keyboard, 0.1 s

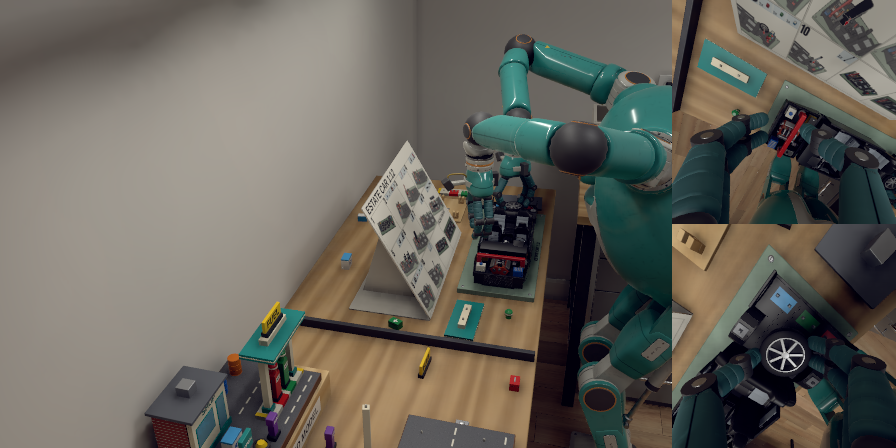R 438 813 1656, 1 100 0, 91 0 41, 49, tips 0 -33 145, 12 33 147, -12 34 147. L 279 716 1349, 0 100 0, -10 0 99, 34, tips 0 26 145, 12 -25 146, -12 -25 147. Base. Camera 1688, -3 46 89, 100 6 0

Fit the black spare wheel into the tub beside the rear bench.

R> f2 x15
